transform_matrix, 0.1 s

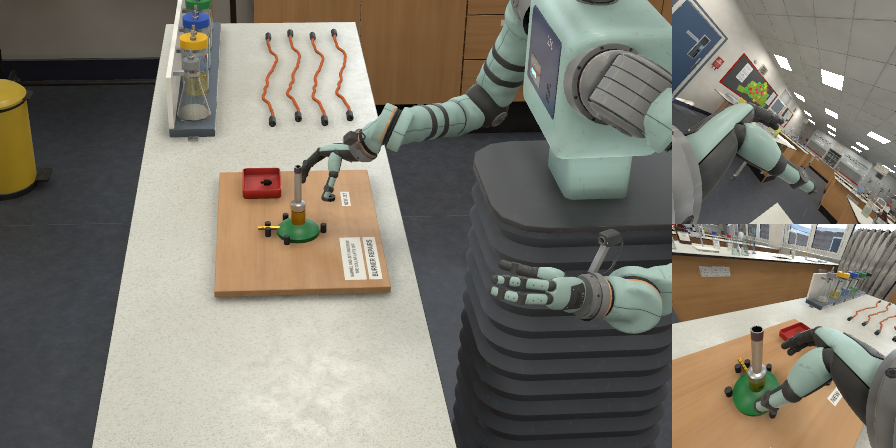R 438 -203 112, 50 28 -82, 47 -88 0, 76, tips 12 -5 104, 20 84 105, 5 84 105. L 233 486 347, 92 -37 11, -32 -90 -30, 81, tips 13 10 103, 18 -89 104, 3 -89 105. Base. Camera 556 1698 1145, -7 -86 -51, -100 8 1
right matrix: 0.721 0.474 0.505 0.438 0.386 -0.880 0.275 -0.203 0.575 -0.004 -0.818 0.112; gripper: 0.076; thumb: 0.012 -0.005 0.104; index: 0.020 0.084 0.105; middle: 0.005 0.084 0.105
left matrix: -0.210 -0.319 0.924 0.233 -0.245 -0.898 -0.365 0.486 0.947 -0.303 0.111 0.347; gripper: 0.081; thumb: 0.013 0.010 0.103; index: 0.018 -0.089 0.104; middle: 0.003 -0.089 0.105
base: 0.000 0.000 0.000

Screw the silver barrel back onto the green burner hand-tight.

right matrix: 0.721 0.473 0.506 0.415 0.386 -0.881 0.273 -0.217 0.575 -0.002 -0.818 0.142; gripper: 0.081; thumb: 0.013 -0.011 0.103; index: 0.020 0.089 0.104; middle: 0.005 0.090 0.105
left matrix: -0.210 -0.319 0.924 0.232 -0.245 -0.898 -0.365 0.485 0.947 -0.303 0.110 0.347
